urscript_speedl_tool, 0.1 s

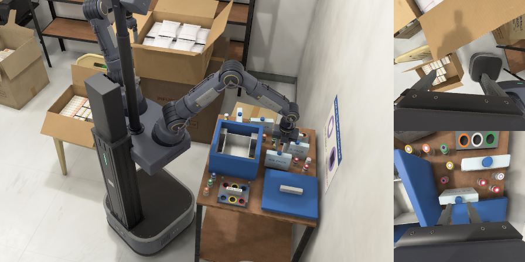R 422 1293 1163, 0 100 0, 97 0 -25, 35. L -358 1144 1860, 0 100 0, 71 0 -71, 110. Base. Camera 1436, 2 72 70, 100 -2 0

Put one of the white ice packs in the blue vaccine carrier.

speedl(in_tool([0.005, -0.001, 0.044, 0.00, 0.00, 0.00]), a=5) # right
rq_move(174) # right
speedl(in_tool([0.000, 0.000, 0.000, 0.00, 0.00, 0.00]), a=5) # left
rq_move(0) # left
set_base([0.000, 0.000, 0.00])
